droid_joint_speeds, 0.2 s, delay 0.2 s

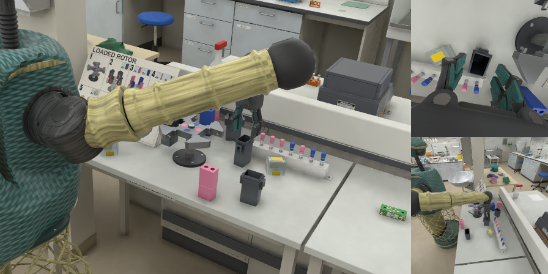R joints 124 45 48 106 109 68 -137, 730 -254 136, 1 0 -100, -11 99 0, 64. Torso joints 591. Base. Camera -518 -1110 881, 68 56 -46, 66 -74 7

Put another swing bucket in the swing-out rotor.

[-0.09, -0.01, -0.03, -0.01, -0.03, -0.08, 0.04, 0.43, 0.000, 0.000, 0.000, 0.00]
